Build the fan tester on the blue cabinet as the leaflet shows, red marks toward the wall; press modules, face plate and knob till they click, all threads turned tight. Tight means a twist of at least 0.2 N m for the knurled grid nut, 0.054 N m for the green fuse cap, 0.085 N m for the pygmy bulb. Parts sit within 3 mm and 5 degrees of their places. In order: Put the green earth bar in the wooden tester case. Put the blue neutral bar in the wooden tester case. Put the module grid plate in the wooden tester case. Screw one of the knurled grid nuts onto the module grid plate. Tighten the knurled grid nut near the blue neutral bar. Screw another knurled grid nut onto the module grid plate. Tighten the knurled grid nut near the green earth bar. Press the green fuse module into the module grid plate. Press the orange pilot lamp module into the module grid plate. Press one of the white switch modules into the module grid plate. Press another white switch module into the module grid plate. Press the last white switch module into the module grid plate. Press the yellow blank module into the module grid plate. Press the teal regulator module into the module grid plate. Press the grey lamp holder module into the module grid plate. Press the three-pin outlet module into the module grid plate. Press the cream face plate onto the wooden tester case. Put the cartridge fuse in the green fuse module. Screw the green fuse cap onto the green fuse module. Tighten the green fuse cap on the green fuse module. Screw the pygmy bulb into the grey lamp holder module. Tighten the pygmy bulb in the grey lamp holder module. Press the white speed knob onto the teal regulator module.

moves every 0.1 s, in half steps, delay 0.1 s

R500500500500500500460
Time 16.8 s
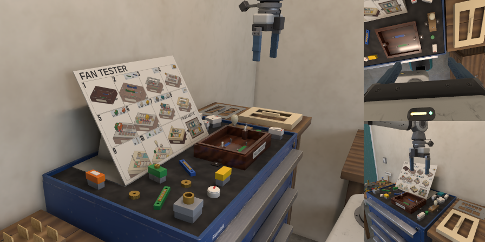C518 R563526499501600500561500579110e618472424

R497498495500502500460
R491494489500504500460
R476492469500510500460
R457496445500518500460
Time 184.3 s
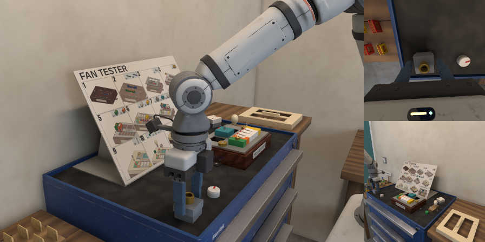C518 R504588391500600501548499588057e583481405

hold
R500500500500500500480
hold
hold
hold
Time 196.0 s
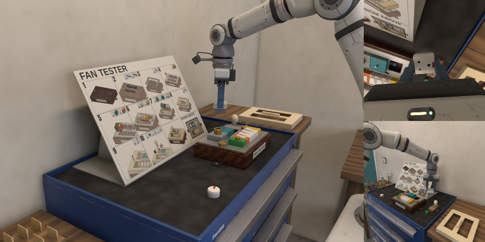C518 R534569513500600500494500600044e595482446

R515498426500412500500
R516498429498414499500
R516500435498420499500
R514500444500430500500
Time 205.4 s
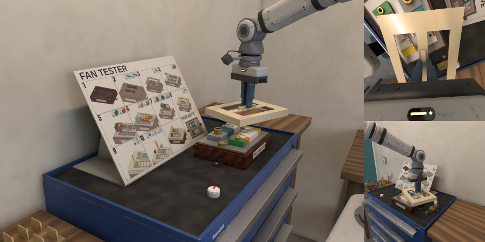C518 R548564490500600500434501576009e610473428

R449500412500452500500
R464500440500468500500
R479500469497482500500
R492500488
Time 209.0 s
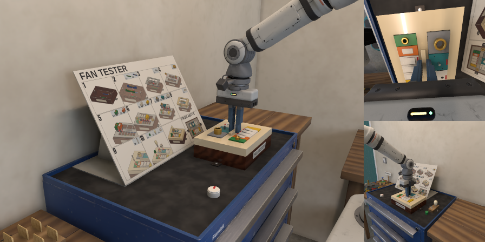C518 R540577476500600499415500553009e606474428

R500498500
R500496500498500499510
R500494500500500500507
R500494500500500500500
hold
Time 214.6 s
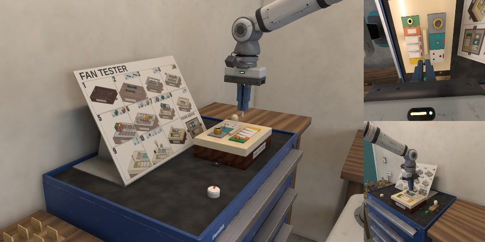C518 R544563477501600500415501553005e613472423

R471502399
R478504424
R487512457
R493518484
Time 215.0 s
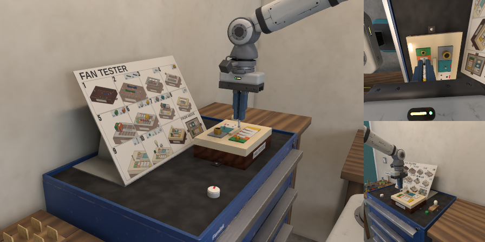C518 R539564460501600500415501553005e615472419

hold
hold
R503500500
hold
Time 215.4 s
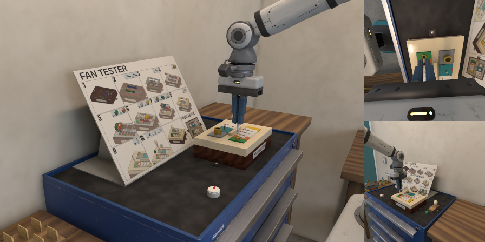C518 R539566460500600499416501553005e615472419

R500502500
R500512500499500502500
R500522500
R500526500
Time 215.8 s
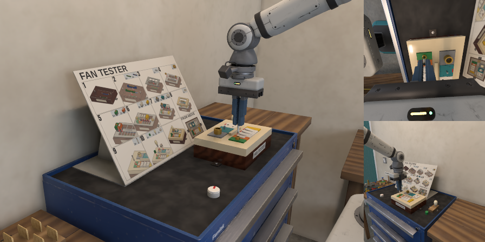C518 R539568460500600499415501553005e614472419

R500524500
R500522500
R500520500
R500520500
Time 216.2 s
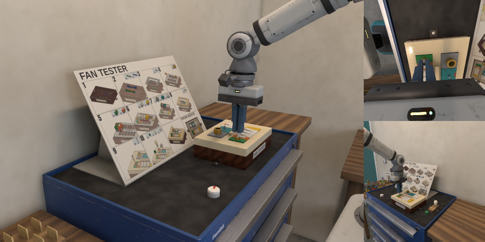C518 R539573460500600498415501553005e612472420

R500518500
R501512498
hold
R500500500
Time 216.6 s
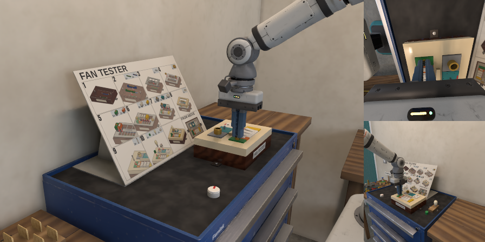C518 R539575460500600499415501553005e611472421

hold
R500500500500500500510
R500500500500500500509
hold
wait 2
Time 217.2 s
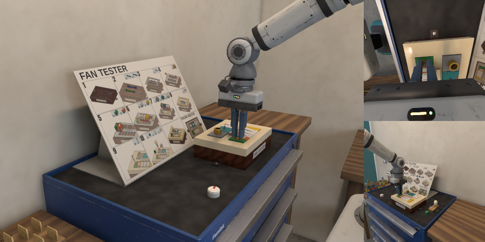C518 R539575460500600499415501553014e611472421

hold
R502488501
R503476505500498500513
R512472523500490500500
R524476546500482500500
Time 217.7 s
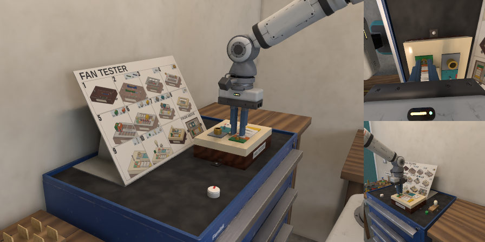C518 R540572461500600499415501552019e613472420

R539486578500472500500
R550494598500464500500
R556500611501458498500
R557502615503456500500
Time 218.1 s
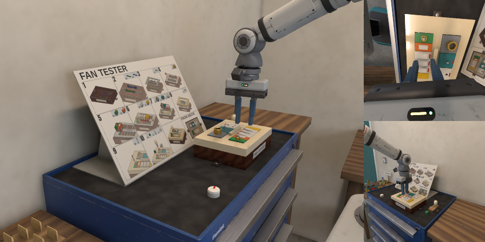C518 R548570477500600498405501533027e613472425

R560516614503456500500
R560530614503456500500
R554554606501460498500
R546566591501466498500
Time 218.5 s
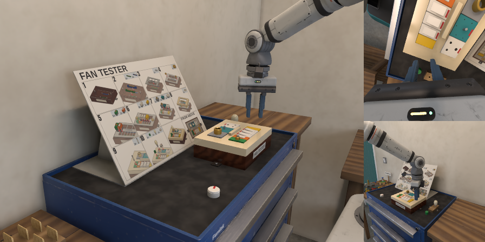C518 R560574501500600499400500501027e610475436

R530556560503476500500
R517536533503488500500
R507516511503496500500
hold
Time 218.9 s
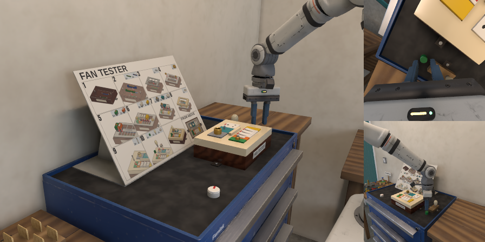C518 R566584512501600499401500487027e607478444

R500500500
hold
R500504500
R500520500
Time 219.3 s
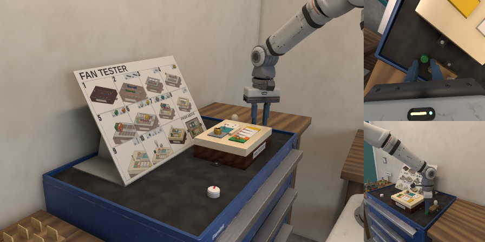C518 R566584512501600500401500487027e607478444

R498536499
R498538499
R498528499
R501514498
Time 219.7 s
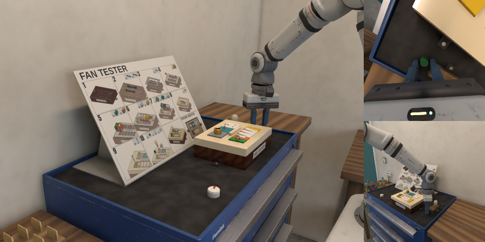C518 R566591512501600499401501487027e605479447

hold
hold
R499498502500500500486
hold
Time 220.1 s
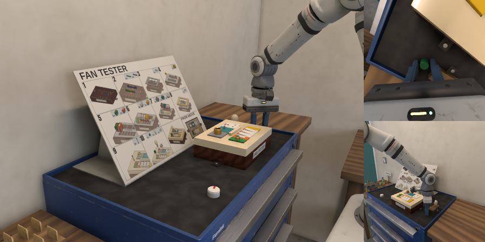C518 R566592512501600500401501487027e605479447

R500500500
hold
hold
R500500500500500500492
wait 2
R500488500
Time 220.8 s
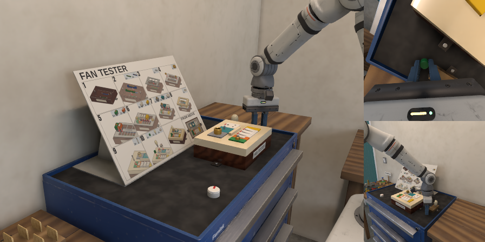C518 R566592512501600500401501487019e605479447

R498472499500498500500
R495440488500494500500
R488416471500490500500
R470408440500478500500
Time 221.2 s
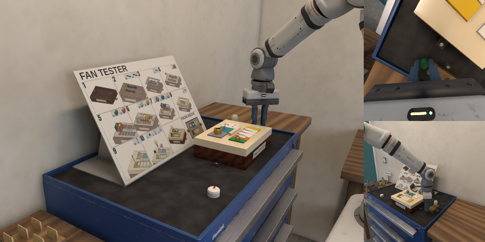C518 R565581509501600500401501483019e608476441

R453418410500466500500
R443448388498458499500
R441476378497454500500
R439496377497452500500
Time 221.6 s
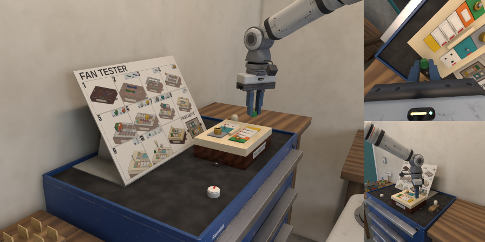C518 R554569488501600500410501456019e613473426

R439500377497454500500
R443502385497456500500
R449502399499462502500
R465502430499474502500
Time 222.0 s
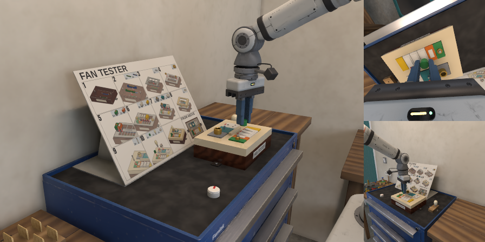C518 R542569465501600501428501431019e614472420

R481502460497484500500
R492502485
hold
hold
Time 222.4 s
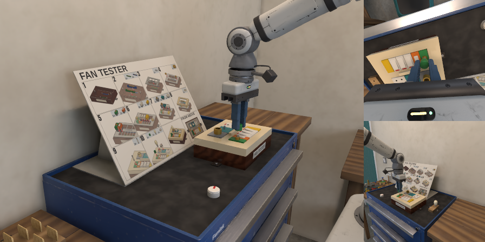C518 R539569460501600499433500426019e614472419

hold
R500514500502500501500
R500524500
R499526502
R499518502
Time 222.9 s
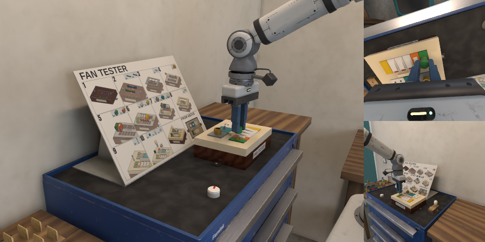C518 R539572460501600500433500426019e612472420

R500516500
R501514498
hold
R500504500
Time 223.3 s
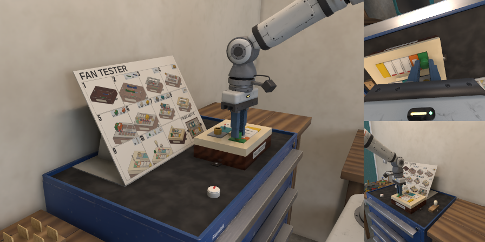C518 R539575460500600500433500426019e611472421

hold
hold
R500504500500526500500
R500504500500554500500
R500504500500582500500
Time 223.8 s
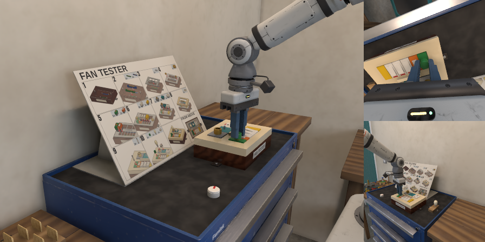C518 R539575460500600500421500439019e611472421

R500504500500602500500
R500504500500614500500
R500504500500616500500
R500504500500614500500
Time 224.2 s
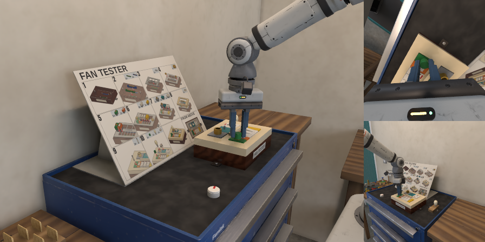C518 R539575460500600500401500512019e611472421

R500504500500614500500
R500504500500616500500
R500504500500616500500
R500504500500614500500
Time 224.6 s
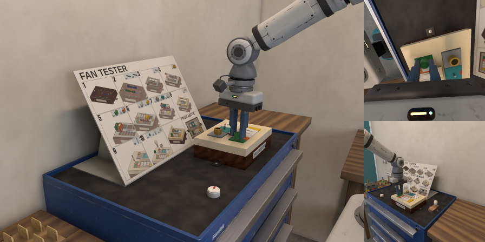C518 R539575460500600500441500581019e611472421

R500504500500614500500
R500504500500616500500
R500504500500616500500
R500504500500614500500
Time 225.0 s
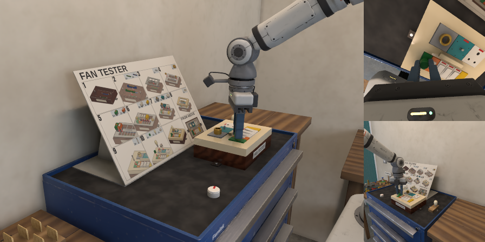C518 R539575460500600501520499598019e611472420

R500504500500614500500
R500504500500616500500
R500504500500616500500
R500504500500614500500
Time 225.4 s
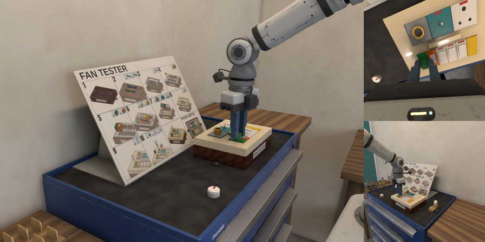C518 R539575460500600501585499552019e611472420

R500504500500614500500
R500504500500616500500
R500504500500616500500
R500504500500614500500
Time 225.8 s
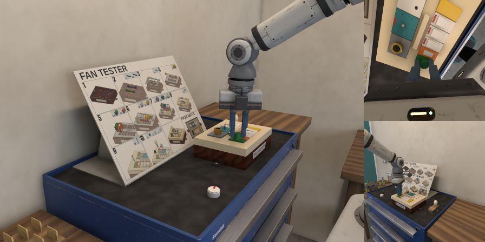C518 R539575460501600501596499473019e611472421

R500504500500614500500
R500504500500616500500
R500504500500616500500
R500504500500614500500
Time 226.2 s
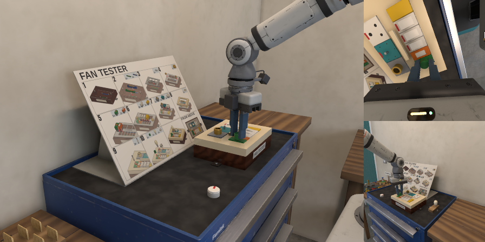C518 R539575460501600500546500411019e611472421

R500504500500612500500
R500504500500596500500
R500504500500572500500
R500504500500540500500
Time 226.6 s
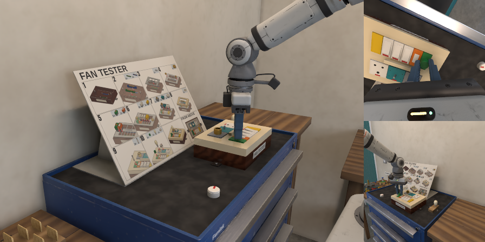C518 R539575460501600500480500402019e611472421

hold
hold
hold
R500504500500476500510
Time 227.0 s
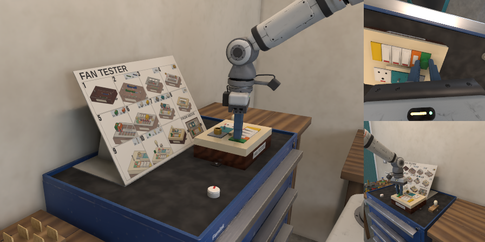C518 R539575460501600500474500403019e611472421

R500504500500446500508
R500504500500416500500
R500500500500396500500
R501498498500386500500
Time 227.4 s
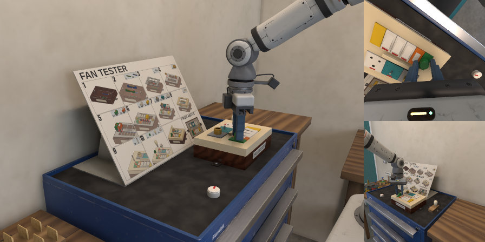C518 R539576460501600500528500404027e611472421

R500498500500384500500
R500500500500384500500
R500500500500384500500
R500500500500384500500
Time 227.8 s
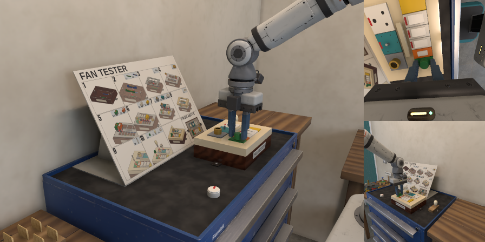C518 R539576460500600501590500457027e611472421

R500500500500384500500
R500500503500384500500
R502500501500384500500
R500500500500384500500
